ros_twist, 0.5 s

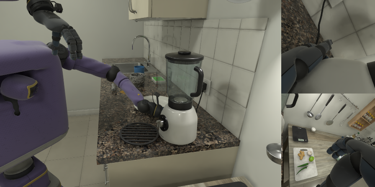R 406 82 402, 0 0 -100, 100 0 0, 83, tips 17 -11 104, 26 92 107, 7 92 107. L 636 497 76, 96 -28 5, -27 -87 42, 0, tips 59 -81 68, 26 -81 102, 7 -81 102. Camera 881 -227 482, -52 77 -37, 83 56 0

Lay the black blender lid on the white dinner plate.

right_twist: {linear: {x: -0.001, y: 0.002, z: 0.000}, angular: {x: 0.00, y: 0.00, z: 0.00}}
right_gripper: {position: 0.083}
right_thumb: {thumb_x: 0.000, thumb_y: 0.000, thumb_z: 0.000}
right_index: {index_x: 0.000, index_y: 0.000, index_z: 0.000}
right_middle: {middle_x: 0.000, middle_y: 0.000, middle_z: 0.000}
left_twist: {linear: {x: 0.004, y: 0.153, z: 0.104}, angular: {x: 0.52, y: 0.06, z: -0.31}}
left_gripper: {position: 0.000}
left_thumb: {thumb_x: 0.002, thumb_y: 0.001, thumb_z: -0.002}
left_index: {index_x: 0.000, index_y: 0.000, index_z: 0.000}
left_middle: {middle_x: 0.000, middle_y: -0.026, middle_z: 0.003}
